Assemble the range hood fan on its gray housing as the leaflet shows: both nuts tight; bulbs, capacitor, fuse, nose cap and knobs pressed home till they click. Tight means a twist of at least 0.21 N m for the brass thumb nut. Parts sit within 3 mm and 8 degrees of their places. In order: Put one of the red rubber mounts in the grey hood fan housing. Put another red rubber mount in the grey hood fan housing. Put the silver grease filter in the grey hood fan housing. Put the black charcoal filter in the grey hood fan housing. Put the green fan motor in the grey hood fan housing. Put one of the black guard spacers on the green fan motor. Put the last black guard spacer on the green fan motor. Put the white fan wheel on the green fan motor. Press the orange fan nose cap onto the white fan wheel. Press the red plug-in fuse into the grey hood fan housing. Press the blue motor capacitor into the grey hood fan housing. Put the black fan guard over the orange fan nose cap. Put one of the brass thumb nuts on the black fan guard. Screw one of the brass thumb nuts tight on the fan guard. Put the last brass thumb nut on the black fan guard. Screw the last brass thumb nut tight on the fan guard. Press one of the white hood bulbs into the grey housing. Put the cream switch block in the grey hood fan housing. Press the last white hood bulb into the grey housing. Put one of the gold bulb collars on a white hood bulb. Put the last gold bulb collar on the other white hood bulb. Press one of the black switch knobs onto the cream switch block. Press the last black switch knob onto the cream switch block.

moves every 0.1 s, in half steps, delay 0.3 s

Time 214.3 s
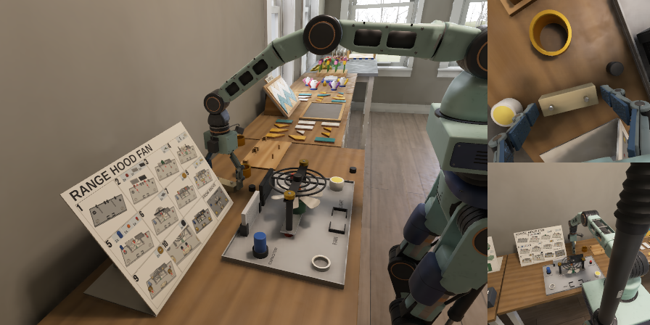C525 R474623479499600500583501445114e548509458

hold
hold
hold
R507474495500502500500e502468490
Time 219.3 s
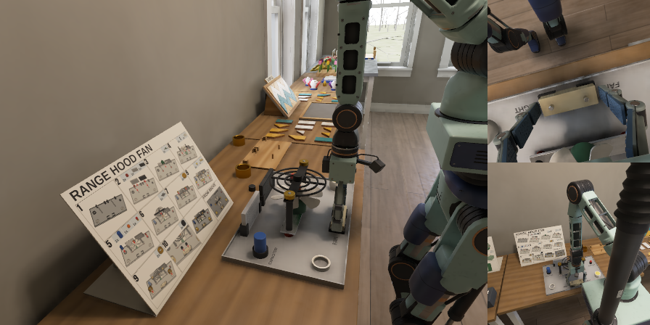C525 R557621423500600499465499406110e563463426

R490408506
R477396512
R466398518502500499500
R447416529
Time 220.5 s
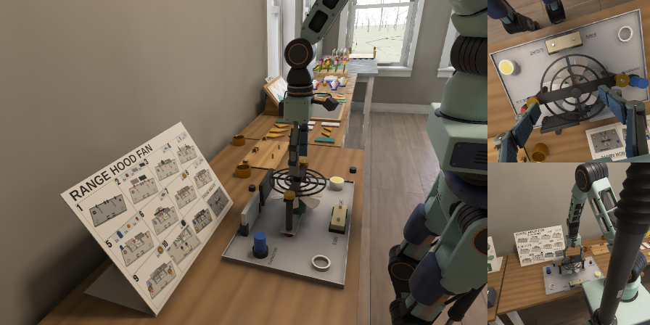C525 R528586439500600499465500406110e580447424

R489508505
hold
hold
R502500499
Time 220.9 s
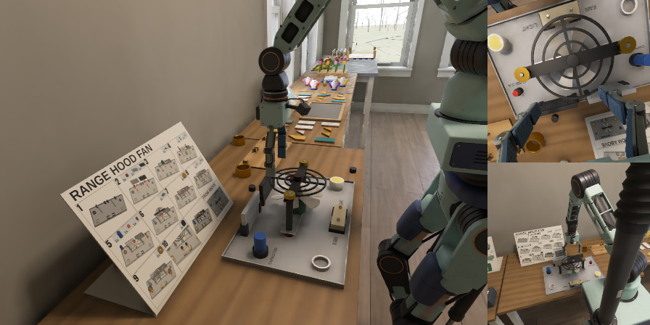C525 R516591446500600499465500406110e571455426

B503498500
B513492500
B527484500
B538477500
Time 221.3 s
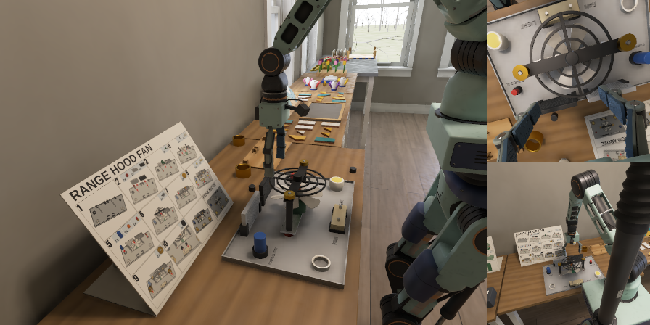C525 R516591446499600500465500406110e571455426

B545472500
B547471500
B543474500
B534480500
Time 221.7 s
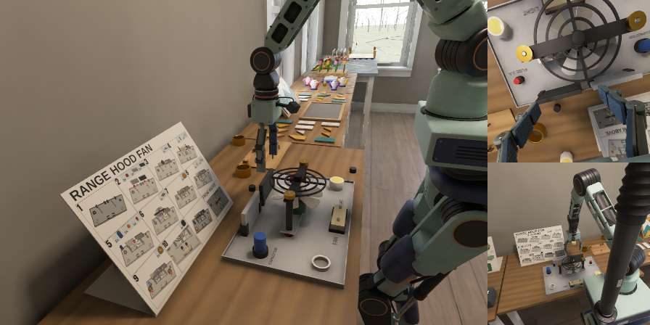C525 R509591455499600500465500406110e564455435

B522487500
B508495500
hold
hold
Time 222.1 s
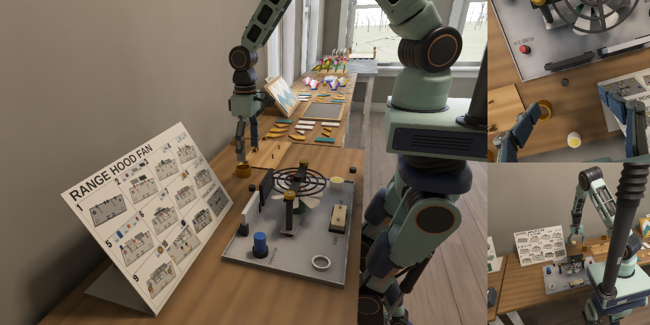C525 R495591472499600500465499406110e550455453

hold
hold
hold
R496500502
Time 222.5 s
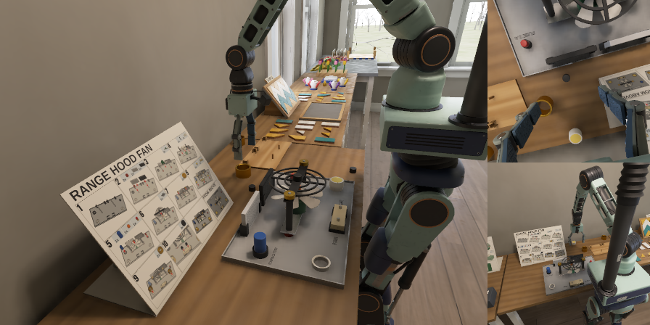C525 R494591474499600500465500406110e549455454

R480506510
R462514523500500500460
R440520534500500500460
R423526543500500500460
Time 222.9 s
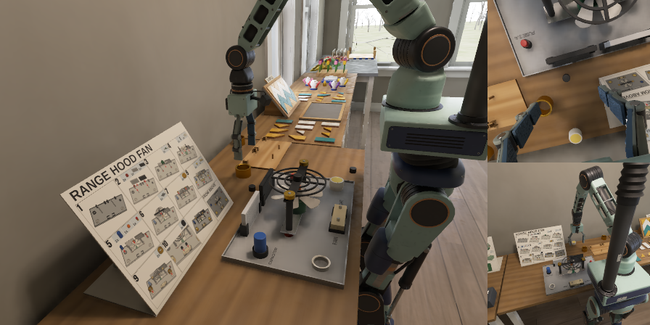C525 R494591474499600500465500406110e549455454

R412528548500500500462
R407530552
R405530553
R408534549
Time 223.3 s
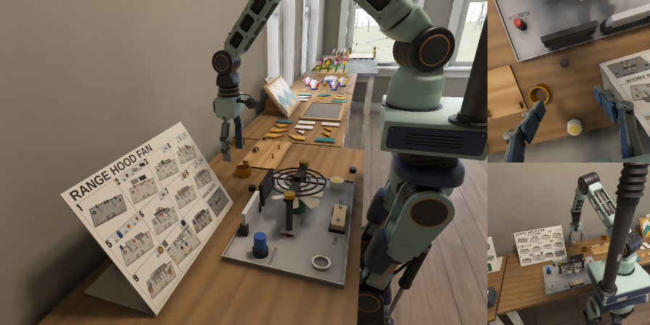C525 R482595481500600500465500406087e541464458

R420542542
R439548534
R463544520
R482536508
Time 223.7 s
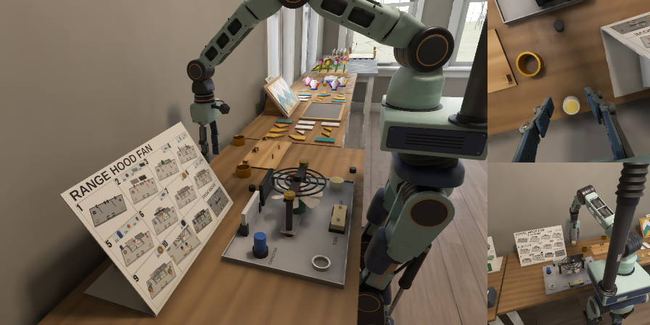C525 R459602493501600500465500406062e527488468

R494520502
hold
hold
hold
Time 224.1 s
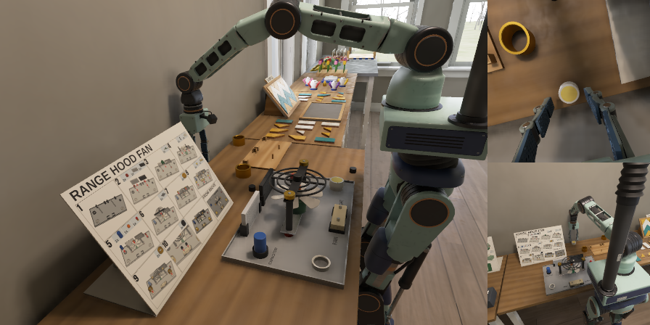C525 R453611496501600500465500406062e524498470

R499502498
hold
R500506500
R500516500
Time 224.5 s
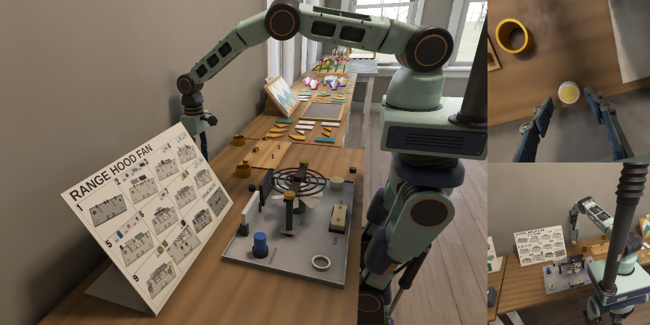C525 R452611497500600500465500406062e524498471

R500528500
R499536498
R499532498501500502500
R500524500
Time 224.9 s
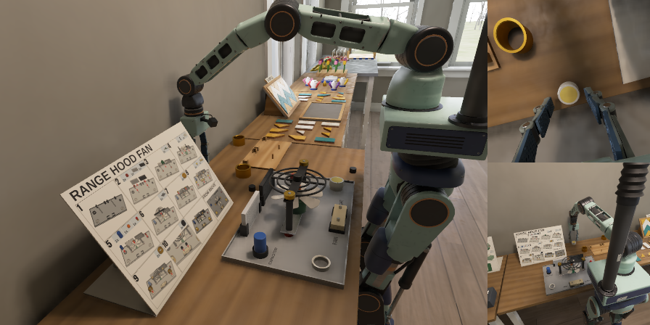C525 R452613496500600500465500406062e524499471

R500514500
hold
hold
R502500499500500500472
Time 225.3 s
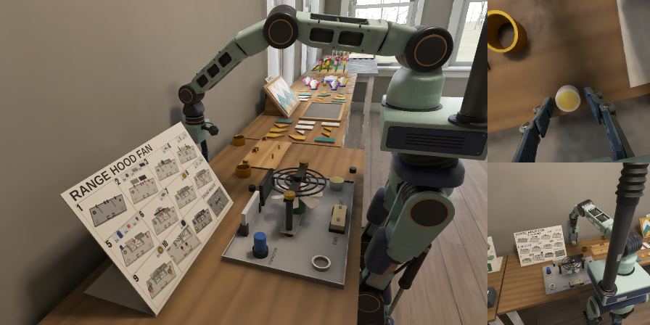C525 R452620496499600500465500406062e523504471

hold
R500500500
hold
hold
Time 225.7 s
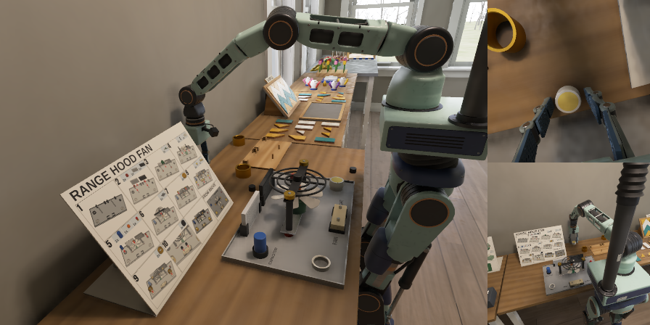C525 R452620496499600500465500406060e523504471

hold
hold
hold
R508476494
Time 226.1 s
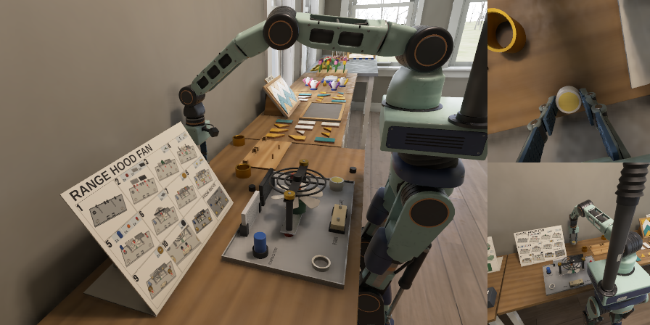C525 R452620496499600500465500406044e523504471

R522452484
R545436464
R571438446e533392454
R587442433e542392445
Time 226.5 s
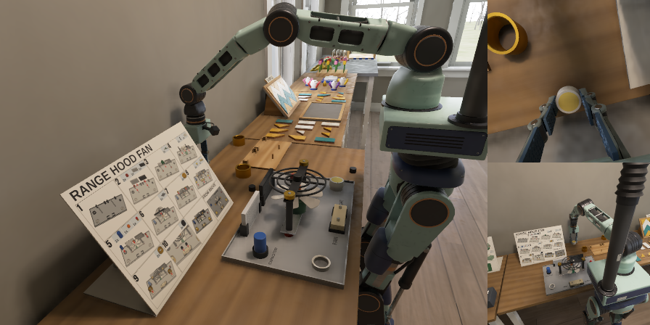C525 R454617495499600500465500406044e524502470

R593448426e549400447
R589452424e553412452
R590450419e558418452
R588450415e562426450
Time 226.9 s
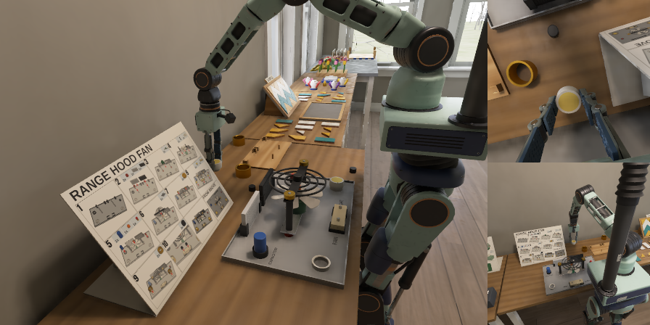C525 R472603481498600500465499406044e534474459

R585450412
R580450410
R577452409
R575460404
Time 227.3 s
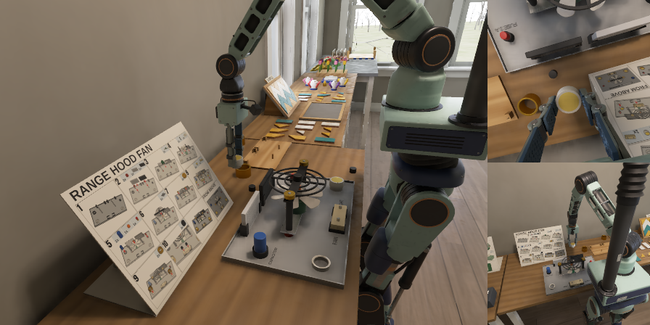C525 R489594466498600500465499406044e544460451

R573470400
R571478394
R569484391
R565488390
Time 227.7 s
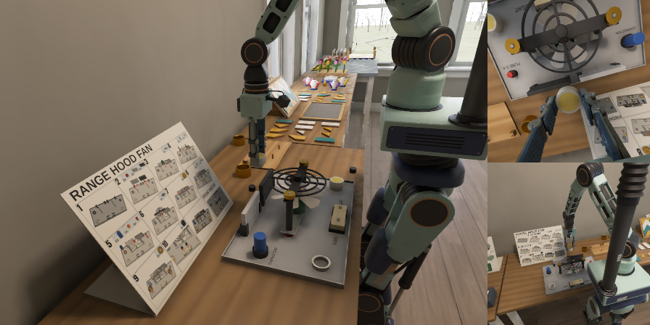C525 R506584446498600500465499406044e560448442

R560490390
R553494393
R544502399
R539526408
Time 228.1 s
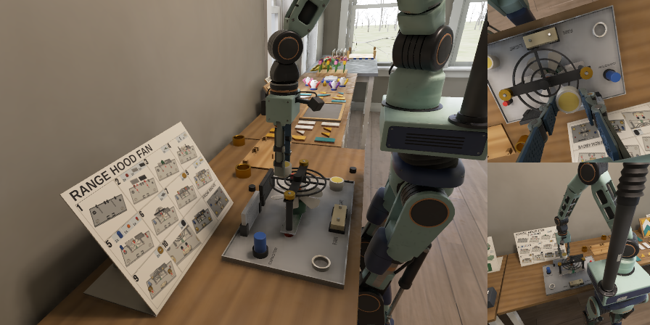C525 R521581422499600500465500406044e573442433

R533554419
R526580428
R522596432
R520602439
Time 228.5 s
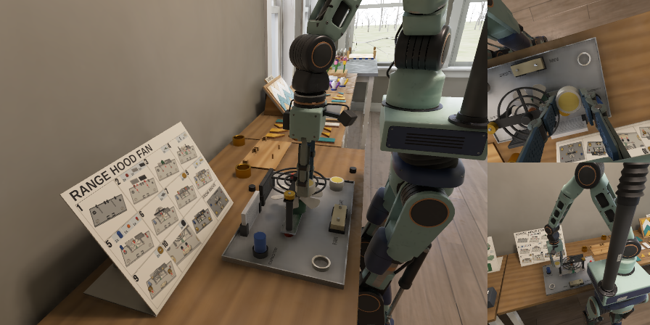C525 R531585401499600501465500406043e579443424

R516594450
R509574466
R505550481
R502524495
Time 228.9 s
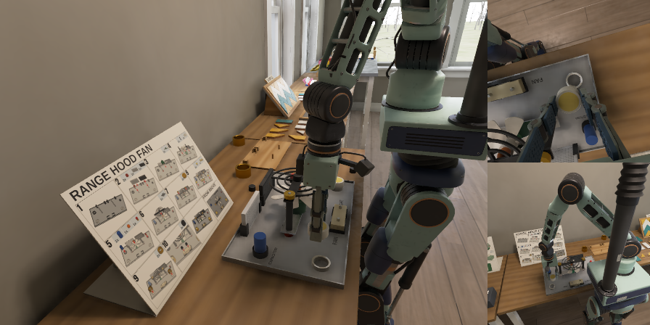C525 R536605387500600501465501406043e572456409

R500508500
hold
hold
hold
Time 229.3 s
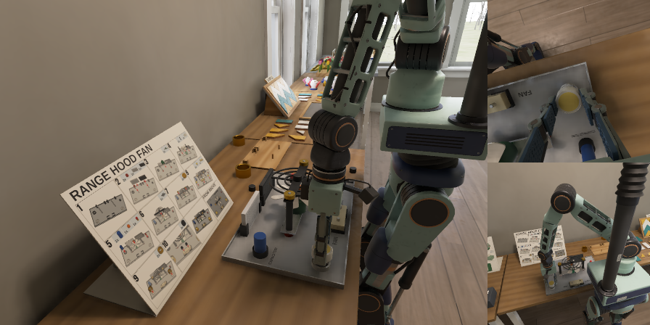C525 R537614383499600500465500406044e568464402

R498504501
R499508498
R499512498
R500512500
R501512502
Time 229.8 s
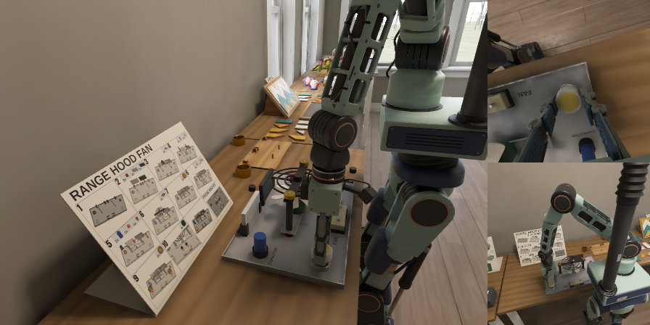C525 R537615383499600500465499406044e568465402

R500510500
R500510500
R500512500
R500512500
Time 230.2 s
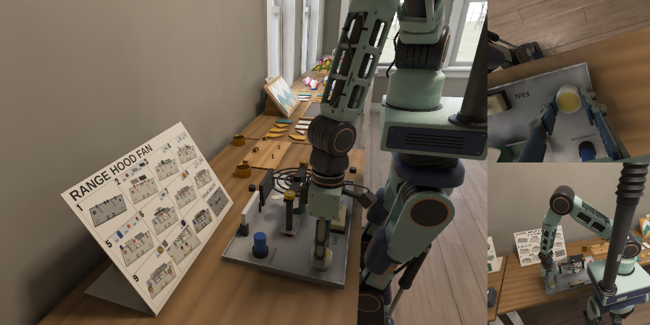C525 R537617383499600500465499406044e566467401

R500516500
R500520500
R499502498
hold
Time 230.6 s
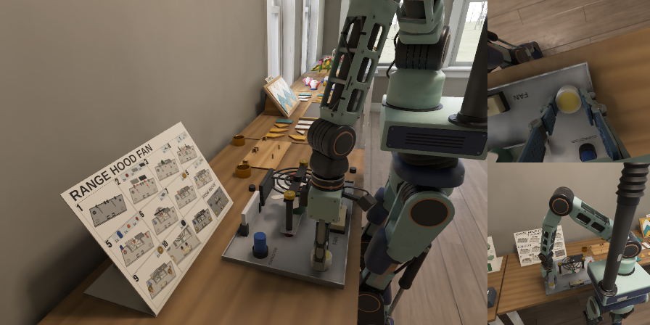C525 R537619383499600499465499406044e565468401

hold
hold
hold
hold
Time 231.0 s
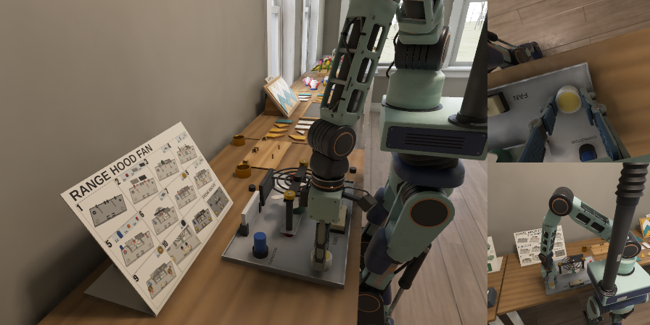C525 R537619383499600499465499406044e565468401

R499500498500500500512
hold
R500500500
hold
hold
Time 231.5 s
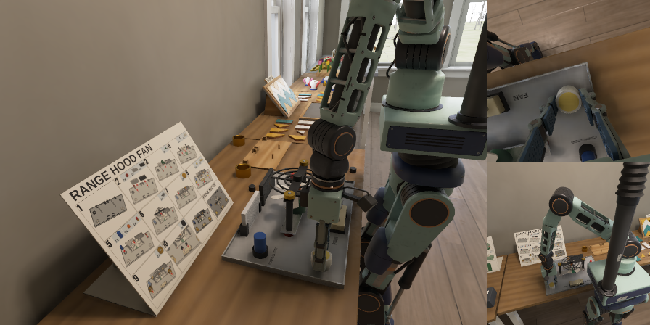C525 R537619383499600499465499406046e565468401

R501484502
R501458502
R499430509
R495408524
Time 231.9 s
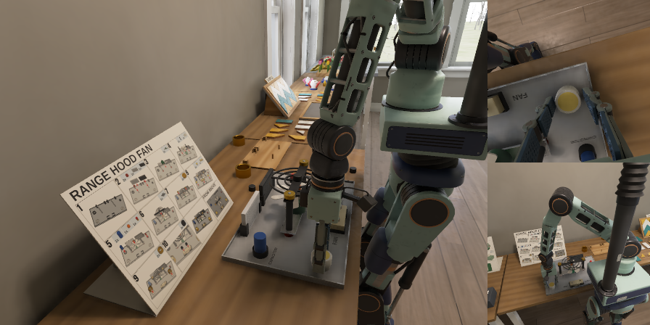C525 R537618383499600499465499406056e565468401

R487396542
R484396559500500500518
R480414578503500501500
R475432595503500501500
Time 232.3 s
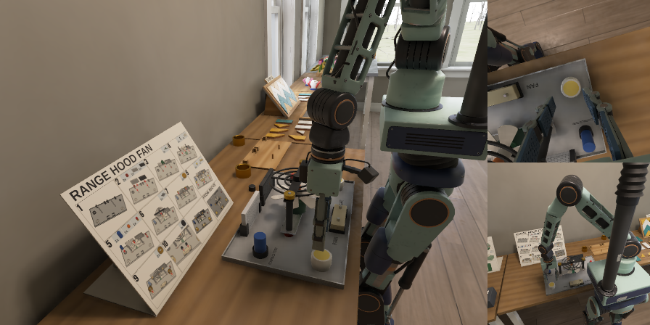C525 R536602386499600499465499406056e572457407

R473454607
R469470617
R470484619503500501500
R470494619
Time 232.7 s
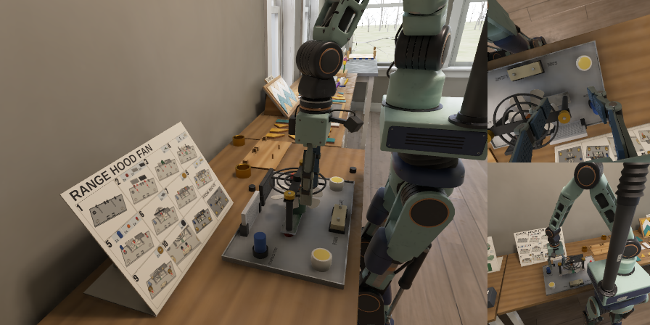C525 R531584404498600499466498406074e579444423

R469502622503500501500
R467508622503500501500
R468512620
R467514618503500503500
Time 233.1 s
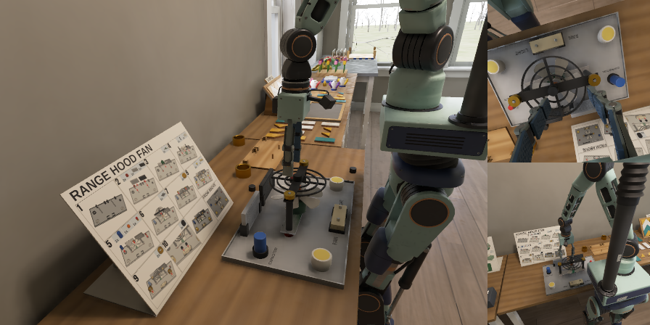C525 R524581430497600500466499406074e577440436

R469516617
R470516619
R470516619502502504500
R470516619
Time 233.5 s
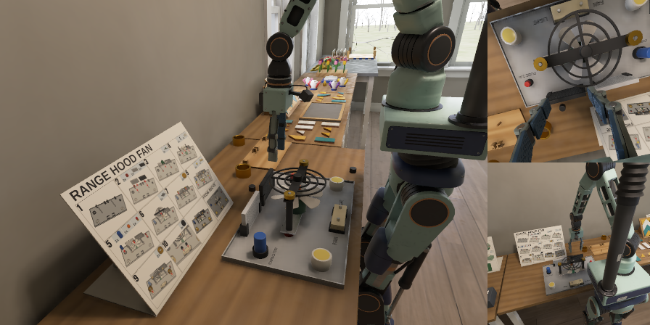C525 R517584456496600501466499406074e569441447

R469514617e463526552
R469516617503500501500
R468516620503500503500
R469516622
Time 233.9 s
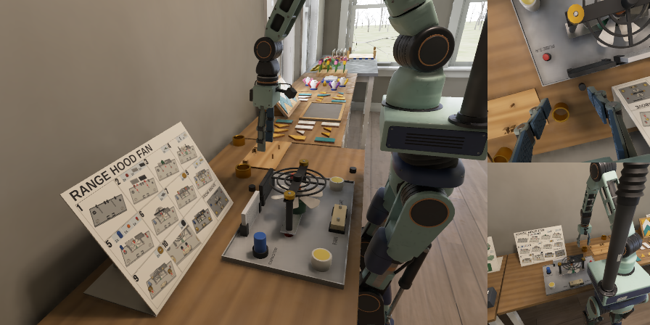C525 R510587483495600501465499406074e561445460

R470514619502500504500
R470514619
R469514617
R468516620503500503500
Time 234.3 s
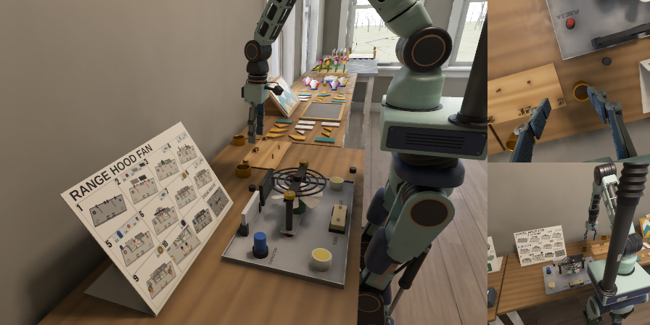C525 R502591512493600502466499406074e552454477

R468516620
R470516619502500504500
R470516619502500504500
R468516620
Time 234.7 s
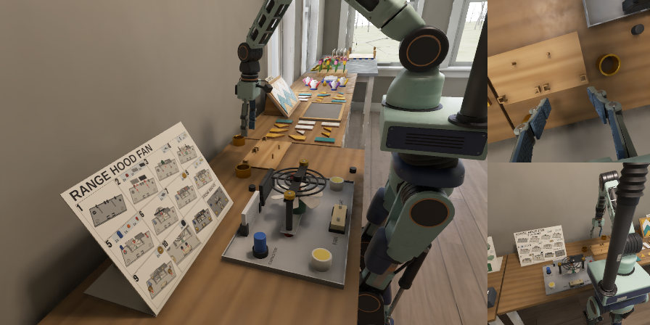C525 R496594535493600502466500406074e548462488

R469518617503500503500
R469524613
R476536588502502504500
R482552560
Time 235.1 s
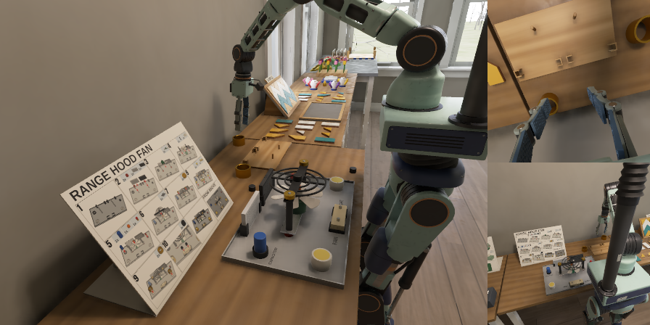C525 R489597561492600502466499406074e545478503

R489556531503500503500
R494550511
R496532502
R499514498
